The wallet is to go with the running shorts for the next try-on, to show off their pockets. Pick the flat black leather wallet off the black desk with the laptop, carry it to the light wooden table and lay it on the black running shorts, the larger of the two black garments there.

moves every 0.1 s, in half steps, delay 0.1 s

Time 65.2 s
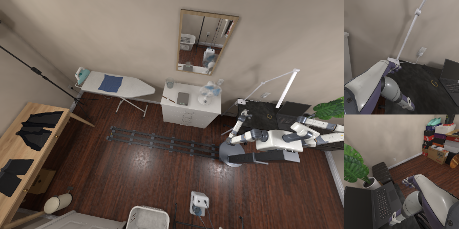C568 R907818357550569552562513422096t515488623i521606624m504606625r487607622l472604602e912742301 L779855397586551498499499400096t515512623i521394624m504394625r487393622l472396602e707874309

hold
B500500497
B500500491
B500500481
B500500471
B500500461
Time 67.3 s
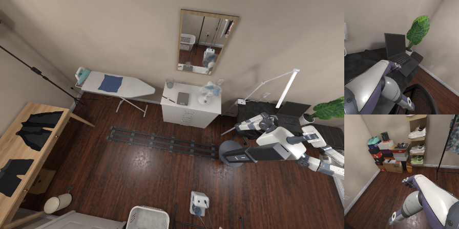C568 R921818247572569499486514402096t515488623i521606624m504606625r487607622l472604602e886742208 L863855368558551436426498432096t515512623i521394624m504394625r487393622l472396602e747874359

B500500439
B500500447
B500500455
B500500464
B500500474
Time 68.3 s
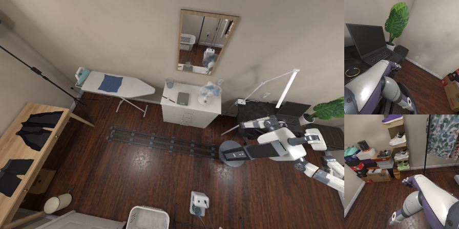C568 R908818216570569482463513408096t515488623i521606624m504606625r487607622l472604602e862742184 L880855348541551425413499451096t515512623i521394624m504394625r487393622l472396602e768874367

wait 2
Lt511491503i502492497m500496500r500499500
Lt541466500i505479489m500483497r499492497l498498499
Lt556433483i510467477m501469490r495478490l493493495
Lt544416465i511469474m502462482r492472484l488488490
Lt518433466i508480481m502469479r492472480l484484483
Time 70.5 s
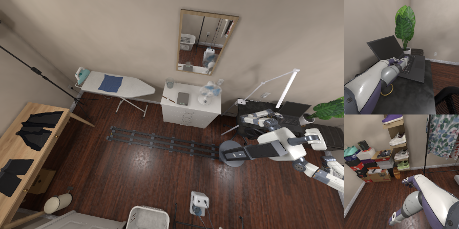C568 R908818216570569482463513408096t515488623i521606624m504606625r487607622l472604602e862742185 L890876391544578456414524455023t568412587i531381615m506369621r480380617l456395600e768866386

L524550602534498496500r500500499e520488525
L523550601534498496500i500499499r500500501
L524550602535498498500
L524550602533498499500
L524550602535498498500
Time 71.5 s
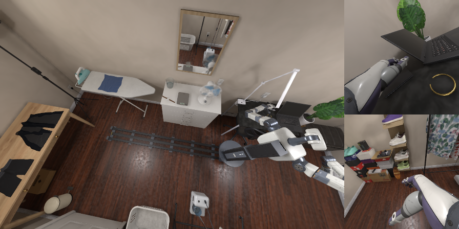C568 R908818216570569482463513408096t515488623i521606624m504606625r487607622l472604602e862742185 L901900441548588503416547473021t568412587i531381616m506373622r480380617l456399601e782858400

L526574555519500499500
L523568530
L519556514
L512532504
hold
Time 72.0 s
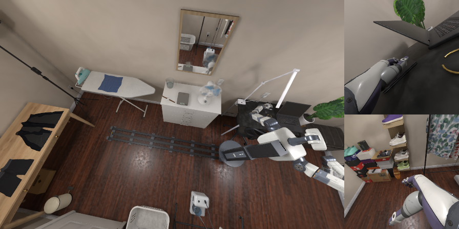C568 R909818216570569482463513408096t515488623i521606624m504606625r487607622l472604602e863742185 L906915451548587512416550478021t568412587i531381616m506373622r480380617l456399601e799860396

L500502500
hold
hold
L500502500
L500508500
L500512500
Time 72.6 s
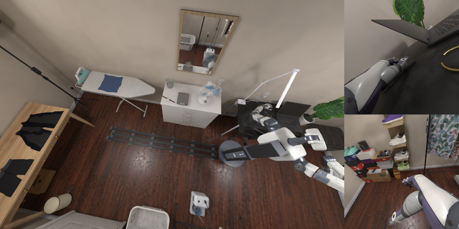C568 R908818216570569482463513408096t515488623i521606624m504606625r487607622l472604602e863742185 L907916451548587513416550478021t568412587i531381616m506373622r480380617l456399601e801860395

L500514500
L500512500
L500512500
L500512500
L500516500
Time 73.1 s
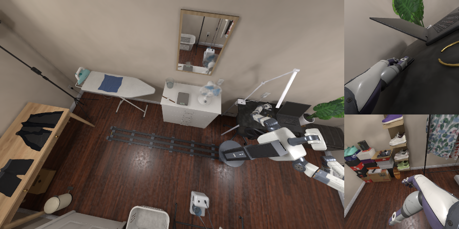C568 R908818216570569482463513408096t515488623i521606624m504606625r487607622l472604602e863742185 L906918451549587513416550478021t568412587i531381616m506372622r480380617l456399601e804861393

L500498500m500501501
Lm500502502r500501501
Lm500503502
Lm500501501
Lm500502501
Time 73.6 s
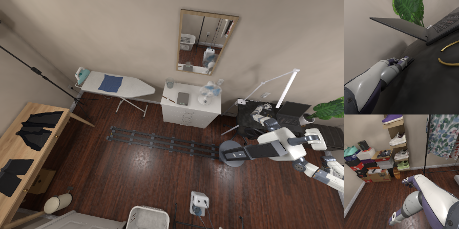C568 R908818216570569482463513408096t515488623i521606624m504606625r487607622l472604602e863742185 L906918451549586513416550478021t568412587i531380615m506372622r481380617l456399601e804861393

hold
L500504500
L498508501501498502500
L484510499m500502501
L455508495501500502500
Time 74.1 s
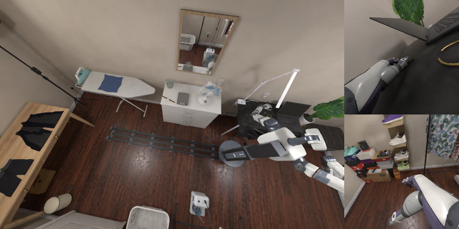C568 R908818216570569482463514408096t515488623i521606624m504606625r487607622l472604602e863742185 L906919451548586513416550478021t568412587i531380615m506371622r481379617l456399601e804861393

L427506489498502501500
L410506486498504501500m499504502r500502501
L409504485m500505502
L410504486i500502501m500505503
L412506485499502503500m500505503r500502501
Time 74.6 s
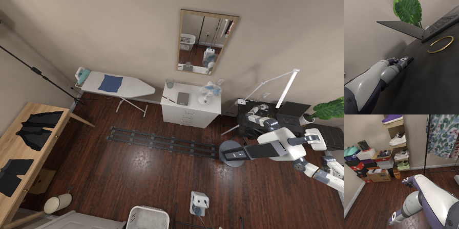C568 R908818216570569482463514408096t515488623i521606624m504606625r487607622l472604602e863742185 L889919448549586513416550479022t568412587i531380615m505371621r480379617l456399601e787864392

L412506485499504503500m500505503r500502501e414496491
L409506485m500506503e416494487
L409506485498504501500e418494484
L409506485i500502501m500507503r500502501
L409506485
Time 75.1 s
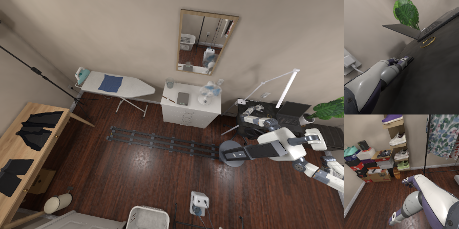C568 R908818216570569482463514408096t515488623i521606624m504606625r487607622l472604602e863742185 L869919445549586512416551481021t568412587i531380615m506371622r480380617l456399601e767864389

L410506486498502501500r500502501
L410506486499504503500r500502501
L410506486
L409506485498504504500m500506503e439484472
L409506485e444484471
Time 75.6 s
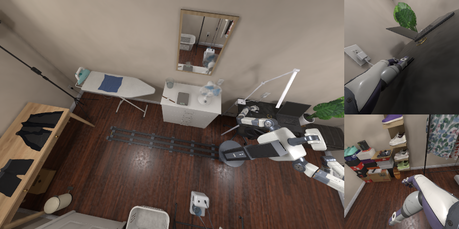C568 R908818216570569482463514408096t515488623i521606624m504606625r487607622l472604602e862742184 L849919441549586511415551483021t568412587i531381616m506372622r480380617l456399601e752863381

L411506484i499501501m500507503e447484469
L411508484498502501500e450486466
L409508485i499500501
L409508485499504503500
L408506486
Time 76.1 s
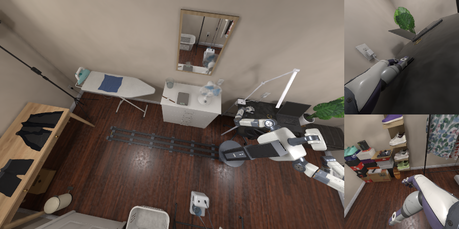C568 R908818216570569482463514408096t515488623i521606624m504606625r487607622l472604602e862742185 L829919438550586510415551484021t568412587i530381616m505372622r480380617l456399601e740860373

L409506485i500501500
L410506486497502502500
L410506486498504501500e464478476
L408506486
L408506486499502503500
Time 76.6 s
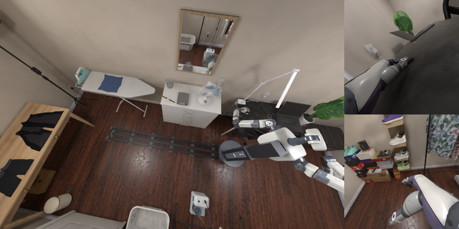C568 R908818216570569482463514408096t515488623i521606624m504606625r487607622l472604602e862742184 L808919434550586509415551487021t568412587i530381616m505373622r480380617l456399601e731857365

L409506485498502504500i501501500
L410506486
L409506485498504504500
L409506485m500507504r500501500e475478488
L409506485e476476490
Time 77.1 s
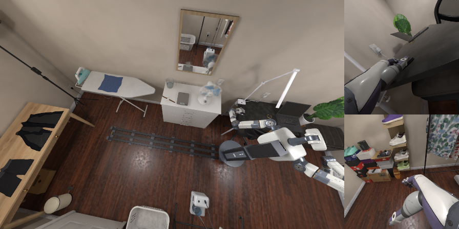C568 R908818216570569482463514408096t515488623i521606624m504606625r487607622l472604602e862742184 L788919431550586507415551489021t568412587i531381616m506372622r480380617l456399601e725853359

L423498487499502503500e477476491
L454482493r500501501
L478468500501498497500
L490460507502492489500i499499500r500499500
L485466510505486479500m500497498
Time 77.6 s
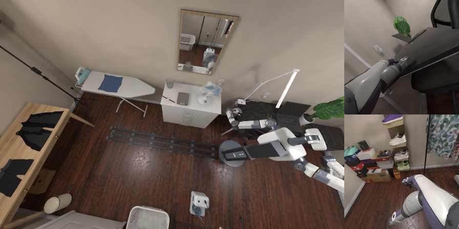C568 R908818216570569482463513408096t515488623i521606624m504606625r487607622l472604602e863742185 L776915429551586508415552489017t568412587i531382616m505379626r480381617l456399601e720848357

L482476512508482473500m500494497
L481486515510480469500m500494497
L480490516509478467500
L480492516509478467500
L480490516509480467500
